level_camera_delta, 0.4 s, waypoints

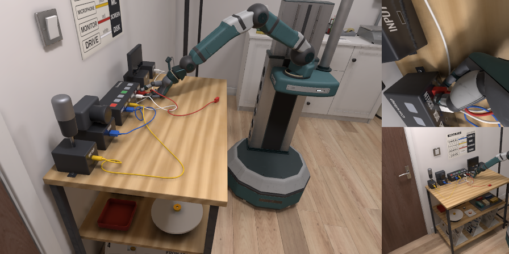R -193 486 1000, -93 5 -37, 1 99 13, 1, tips 16 35 124, 16 57 125, 6 45 63. Base. Camera 525, 3 55 83, 100 -5 0

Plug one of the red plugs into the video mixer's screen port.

R497501500500500500510t500492500i499510500m500499505 B500500500
